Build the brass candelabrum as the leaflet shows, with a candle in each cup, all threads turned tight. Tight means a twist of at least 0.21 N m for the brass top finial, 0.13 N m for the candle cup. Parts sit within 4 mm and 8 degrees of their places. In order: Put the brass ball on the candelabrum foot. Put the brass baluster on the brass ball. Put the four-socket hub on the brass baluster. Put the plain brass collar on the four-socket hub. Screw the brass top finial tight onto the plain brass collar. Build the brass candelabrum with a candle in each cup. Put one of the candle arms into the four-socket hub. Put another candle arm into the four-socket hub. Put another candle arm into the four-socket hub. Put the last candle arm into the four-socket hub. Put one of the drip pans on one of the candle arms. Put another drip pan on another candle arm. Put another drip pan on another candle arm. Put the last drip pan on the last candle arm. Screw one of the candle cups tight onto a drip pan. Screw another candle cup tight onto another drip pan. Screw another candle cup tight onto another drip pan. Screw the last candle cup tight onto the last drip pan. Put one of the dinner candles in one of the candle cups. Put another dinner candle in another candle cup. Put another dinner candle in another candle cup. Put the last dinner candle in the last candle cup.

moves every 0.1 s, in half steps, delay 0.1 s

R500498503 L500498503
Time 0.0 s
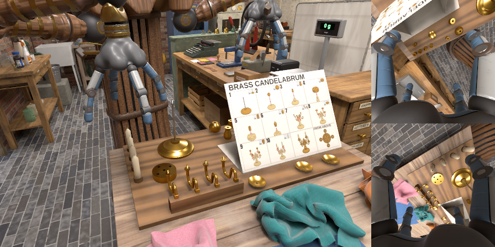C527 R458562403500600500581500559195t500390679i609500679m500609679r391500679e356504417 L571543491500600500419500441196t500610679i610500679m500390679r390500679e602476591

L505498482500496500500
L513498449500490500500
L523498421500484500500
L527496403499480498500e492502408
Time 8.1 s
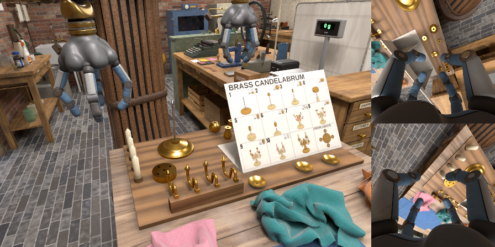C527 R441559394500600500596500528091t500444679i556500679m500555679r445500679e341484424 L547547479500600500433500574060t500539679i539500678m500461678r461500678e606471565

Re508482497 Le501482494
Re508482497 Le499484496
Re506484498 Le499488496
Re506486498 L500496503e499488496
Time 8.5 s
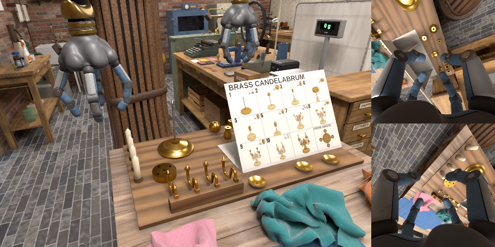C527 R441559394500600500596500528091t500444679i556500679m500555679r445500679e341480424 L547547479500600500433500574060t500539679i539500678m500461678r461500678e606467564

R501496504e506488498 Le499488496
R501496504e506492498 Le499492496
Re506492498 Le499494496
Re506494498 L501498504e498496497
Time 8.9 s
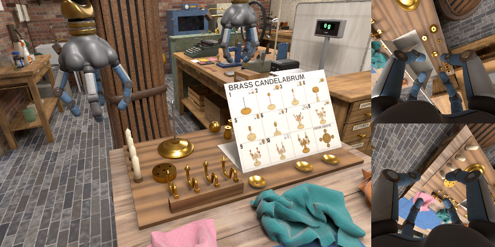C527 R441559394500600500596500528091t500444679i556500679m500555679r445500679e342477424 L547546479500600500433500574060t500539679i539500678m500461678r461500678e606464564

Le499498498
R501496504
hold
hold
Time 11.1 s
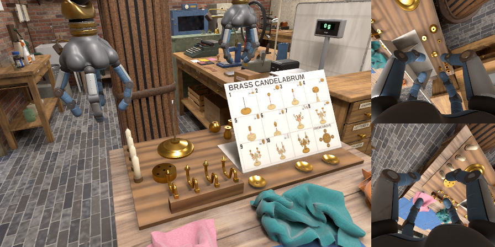C527 R442559394500600500596500528091t500444679i556500679m500555679r445500679e345477431 L547547479500600500433500574060t500539679i539500678m500461678r461500678e617463555

R536498502499490498500 L508498536500492500500 B505509477
R534498500500490500500 L507500531500490500500 B504508478
R533498501500492500500 L508500529500492500500 B504508480
R530498501500494500500 L507498527502492499500 B504508481
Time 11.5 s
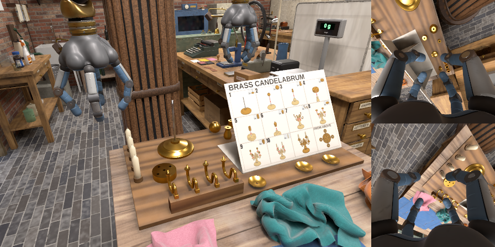C527 R442559394500600500596500529091t500444679i556500679m500555679r445500679e346476434 L547546479500600500433500574060t500539679i539500678m500461678r461500678e622463551

R528498502500494500500 L507498527502492499500 B503507482
R526498502499494498500 L507498524500494500500 B503506484
R520498501499494498500 L503498522500496500500 B503505487
R516498501500494500500 L503498518500496500500 B502505489
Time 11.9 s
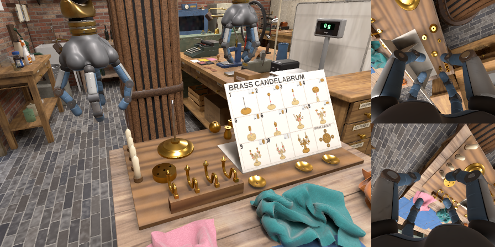C527 R442559394500600500596500528091t500444679i556500679m500555679r445500679e347476437 L547546479500600500433500574060t500539679i539500678m500461678r461500678e626463546

R513498501 L502500513500496500500 B501504491
R510498503500498500500 L501498512 B501503493
R505498504 L501498509 B501501496
hold
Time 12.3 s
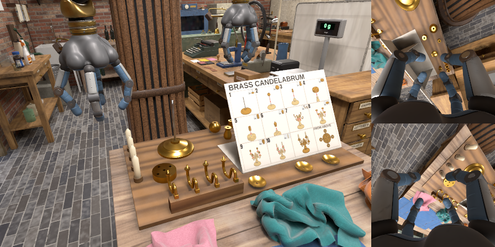C527 R442559394500600501596500528091t500444679i556500679m500555679r445500679e348476438 L547546479500600500433500575060t500539679i539500678m500461678r461500678e628463544

hold
L497504502
L493526507493500500500
L489554512486500500500
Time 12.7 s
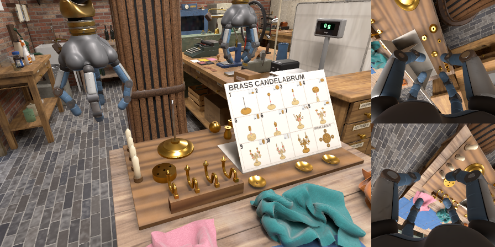C527 R441559394500600501596500528091t500444679i556500679m500555679r445500679e347476438 L547547479500600499434501575060t500539679i539500678m500461678r461500678e628463544

L487576516480500502500
L484588519477500502500e500574542
L482592520476500500500e497576544
L479592519474500501500e491584553
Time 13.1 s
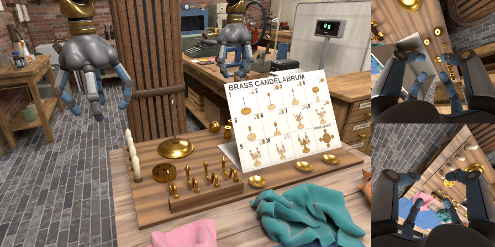C527 R442559394500600501596500528091t500444679i556500679m500555679r445500679e347477438 L544565482499599484433511574060t500539679i540500678m500461678r461500678e628476551

L479594519474500501500e486588561
L479594519474500501500e482586564
L478592520477500502500
L476590522477500502500
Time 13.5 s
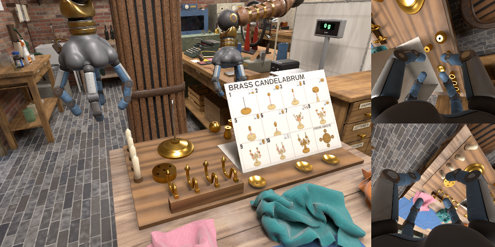C527 R442559394500600501596500528091t500444679i556500679m500555679r445500679e347476438 L539585484498594466433524570060t500539679i540500678m500461678r461500678e625495564

L474586526476500500500
L472576527478500500500e465568566
L479550519486500500500e477540540
L488524511493500500500e489520522
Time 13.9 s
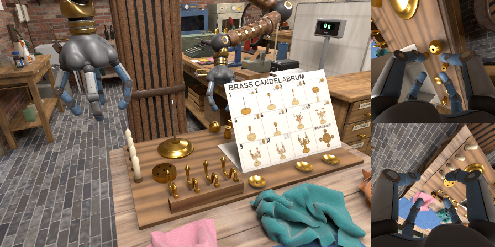C527 R442559394500600500596500528091t500444679i556500679m500555679r445500679e348477438 L534603488498588452433534566060t500539679i540500678m500461678r461500678e618512579

L493514507497500502500e476532546
L495512506498500501500e447562591
L497506502497500500500e436564594
Le461536549
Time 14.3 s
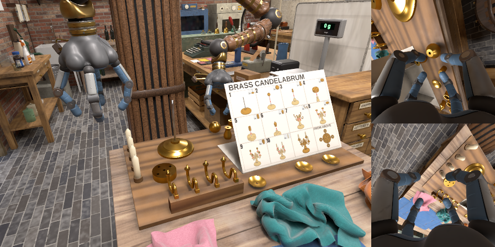C527 R442559394500600501596500528091t500444679i556500679m500555679r445500679e348477438 L533606489497586449433536565060t500539679i540500678m500461678r461500678e611521592

L498500501
hold
hold
hold
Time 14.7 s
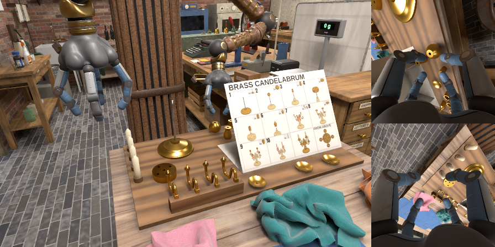C527 R441559394500600501596500528091t500444679i556500679m500555679r445500679e348477438 L532606489498586449433537565060t500539679i540500678m500461678r461500678e606526598

hold
hold
hold
L493506497e492512499
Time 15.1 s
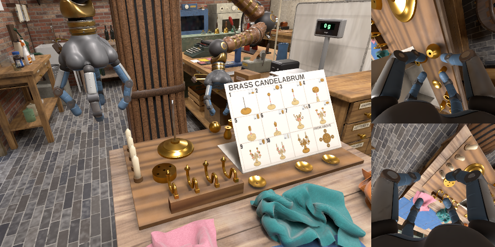C527 R442559394500600501596500528091t500444679i556500679m500555679r445500679e348476438 L532606489498586449433537564060t500539679i540500678m500461678r461500678e606525598

L488514494e497512482
L487518492e528486436
L491514494e543468419
Le526480450
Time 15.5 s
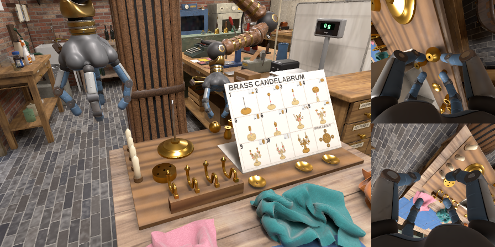C527 R441559394500600500596500528091t500444679i556500679m500555679r445500679e348477438 L530609487498586449433537564060t500539679i540500678m500461678r461500678e607525593

hold
hold
hold
hold
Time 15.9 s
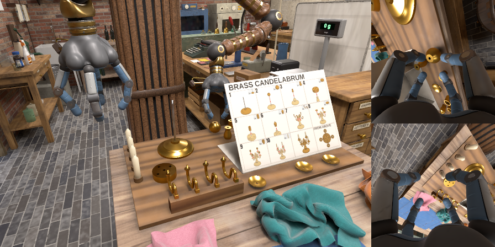C527 R442559394500600501596500528091t500444679i556500679m500555679r445500679e348477438 L530609487497586449433536564060t500539679i540500678m500461678r461500678e610523587

hold
hold
L500500500
L497500500
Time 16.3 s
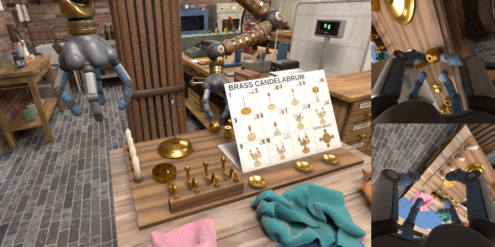C527 R442559394500600501596500528091t500444679i556500679m500555679r445500679e348477438 L530609487497586449433536564060t500539679i540500678m500461678r461500678e610523587

hold
hold
L491514494
L484528487498502501500e492516474
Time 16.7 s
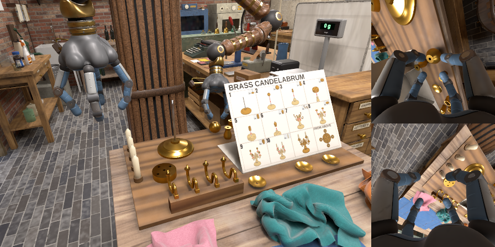C527 R442559394500600501596500528091t500444679i556500679m500555679r445500679e348477438 L530610487498586449433537564060t500539679i540500678m500460678r461500678e610523586

L487532485e492514471
L494532485
L496526488
L499518491
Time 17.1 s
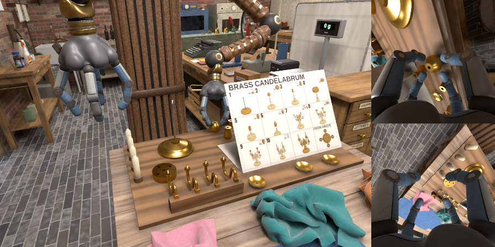C527 R442559394500600501596500528091t500444679i556500679m500555679r445500679e348477438 L527617483497586448433537565060t500539679i540500678m500461678r461500678e608527582

L500510497
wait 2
Lt500498500i498500500m500502500r502500500
Lt500496500i496500500m500504500r504500500
hold
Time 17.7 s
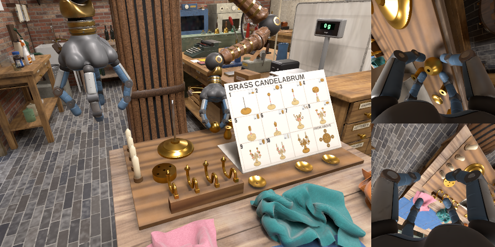C527 R441559394500600501596500528091t500444679i556500679m500555679r445500679e348477438 L527619482496586448433536565058t500538678i539500678m500461679r461500678e607528581

L500498500500500500500t500496500i496500500m500504500r504500500
L498498501t500496500i496500500m500504500r504500500
Lt500496500i496500500m500504500r504500500
Lt500501500i496500500m500504500r504500500
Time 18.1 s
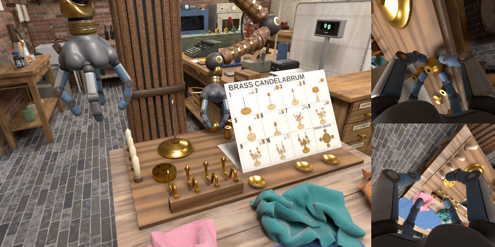C527 R442559394500600501596500528091t500444679i556500679m500555679r445500679e348477438 L527619482496586449433536565049t500534679i535500678m500465679r466500679e607528581

Li496500500m500501500r501500500
Lt500496498i496500498m500504498r504500498
Lt500488495i485500493m500515493r515500493
Lt500481492i476500487m500525487r525500487
Lt500480491i472500485m500528485r529500485
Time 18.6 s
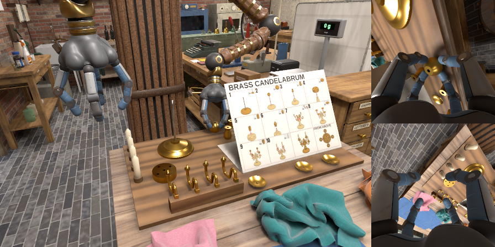C527 R442559394500600501596500528091t500444679i556500679m500555679r445500679e348477438 L527619482496586449433536565044t500531678i531500678m500468678r468500678e607529581

Li473500486
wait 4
L501498504
hold
hold
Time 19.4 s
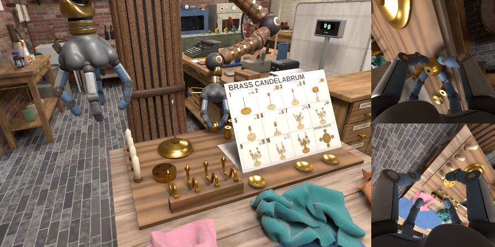C527 R442559394500600501596500528091t500444679i556500679m500555679r445500679e348477438 L527619482496586449433536565042t500530678i531500678m500469678r469500678e607528581

hold
L498468501
L494434499
L485414489500504500500
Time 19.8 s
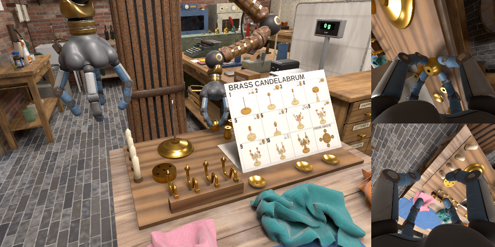C527 R442559394500600501596500528091t500444679i556500679m500555679r445500679e348477438 L527615482496586449433536565042t500530678i530500678m500469678r469500678e607528581

L473408480500510500500e519478450
L465406471500514500500e516480432
L458408464502514499500e509488423
L451412458500514500500e499494415
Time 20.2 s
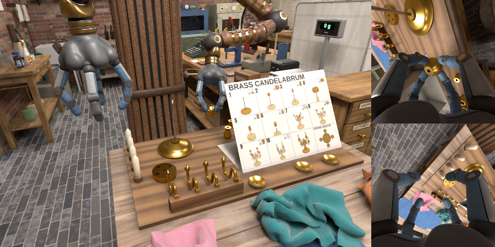C527 R442559394500600501596500528091t500444679i556500679m500555679r445500679e348477438 L521595477493586450438536570042t500531678i530500678m500469678r469500678e611523573

L446414455500516500500e493496410
L442422453500516500500t500481490i475500486r528499485e486498403
L437428449498516501500e478500398
L434436444497516500500e469502397
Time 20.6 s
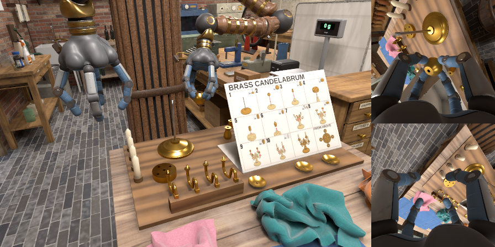C527 R442559394500600501596500528091t500444679i556500679m500555679r445500679e348476438 L509578466487587452447535577042t500530678i530500678m500469678r469500678e610522553

L431442443497516500500e464498396
L431446443497514502500e460494401
L435450445497514502500e463490409
L452462460497512502500e469488434
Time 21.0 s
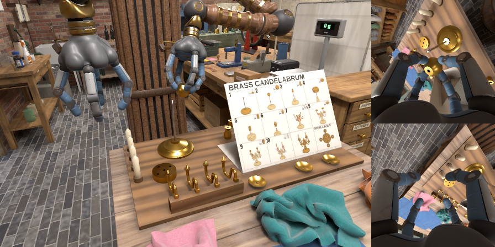C527 R441559394500600501596500528091t500444679i556500679m500555679r445500679e348476438 L493565453481586453456535583042t500530678i530500678m500469678r469500678e602522530

L471474476e482490461
L487486492498502501500e493494483
hold
hold
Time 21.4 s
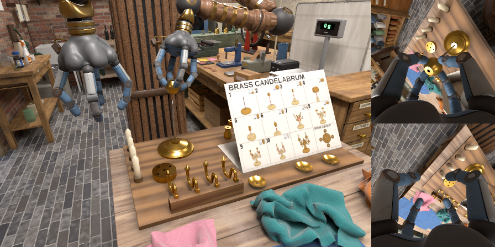C527 R441559394500600501596500528091t500444679i556500679m500555679r445500679e347476438 L487561448479586454460535585042t500530678i530500678m500469678r469500678e597520519

hold
hold
hold
hold
L495510506498500497500
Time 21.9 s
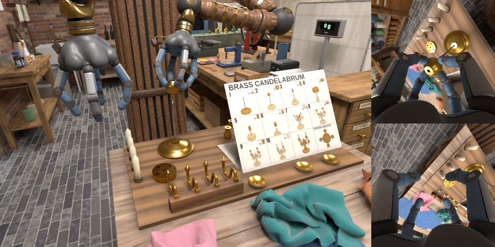C527 R441559394500600501596500528091t500444679i556500679m500555679r445500679e347476438 L487561448478586454460536584042t500530678i530500678m500469678r469500678e597520519

L488524511
L490526510500500497500t500480490i475501487m501526487r528498485
L497520507
L501512504
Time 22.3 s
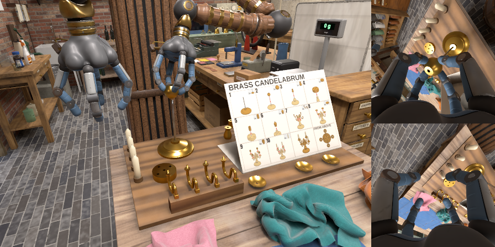C527 R441559394500600501596500528091t500444679i556500679m500555679r445500679e347476438 L485566449480586453461537584042t500530678i530500678m500469678r469500678e595522519

L502508503
L502506503
L501504504
L500502503
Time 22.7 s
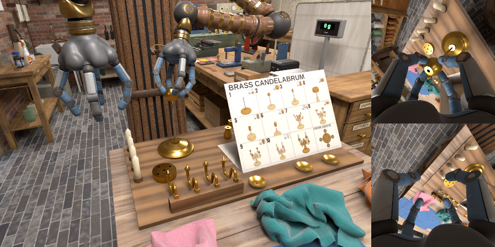C527 R441559394500600501596500528091t500444679i556500679m500555679r445500679e347476438 L485568449480586453461537584042t500530678i531500678m500469678r469499678e595523520

hold
hold
L502528503e503504508
L502562503e501516519
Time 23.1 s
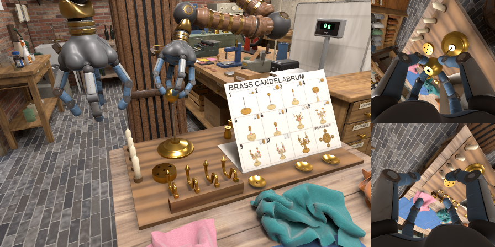C527 R441559394500600501596500528091t500444679i556500679m500555679r445500679e347476438 L485569449480586453461537584042t500530678i531500678m500469678r469499678e595524520

L501582502e497524527
L501590502t500482491i473500486m499527486r527501486e492528527
L501590504e491526526
L500592503e489526522
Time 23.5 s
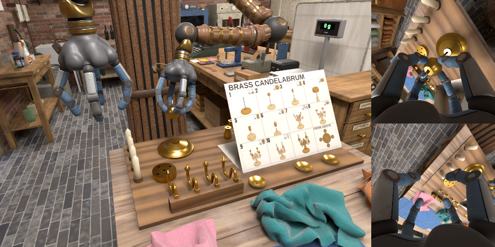C527 R441559394500600501596500528091t500444679i556500679m500555679r445500679e347476438 L485588449480586454461536584042t500530678i531500678m500468678r469499678e594528525

L501584504e489522520
L501574504e489520515
L502554503
L502532503
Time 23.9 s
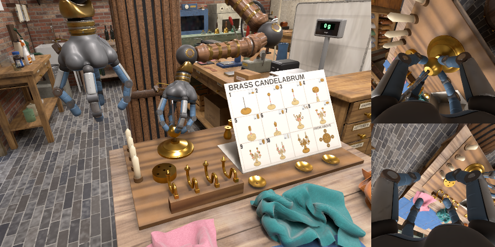C527 R441559394500600501596500528091t500444679i556500679m500555679r445500679e347476438 L485606449480586453461537584042t500530678i530499678m500468678r469500678e591534530

L501512504
hold
Li474501486m501527486r528499485
hold
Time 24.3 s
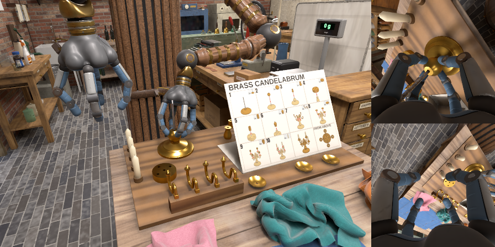C527 R441559394500600501596500528091t500444679i556500679m500555679r445500679e347476438 L485609449480586453461537584042t500530678i530499678m500468678r469500678e590535531

L501500502t500486493i480501490m501521490r521500489
Lt500495498i493500497m500507497r508500497
Lt500501500i501500500m499500500r499500500
Lt500501500i501500500m500499500r499500500
Lt500502500i501500500m500499500r498500500
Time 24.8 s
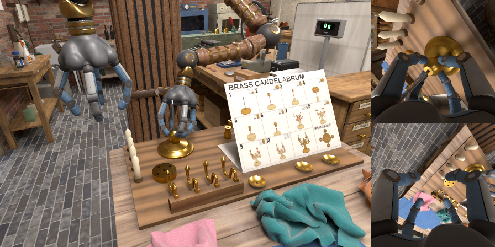C527 R441559394500600501596500528091t500444679i556500679m500555679r445500679e347476438 L485609449480586453461537584044t500531678i532499678m500467678r468499678e590535531

Lt500502500i502500500m500498500r498500500
Lt500506500i506501500m500495500r494500500
Lt500508500i508501500m500492500r493501500
Li506501500m500494500
Lm500497500
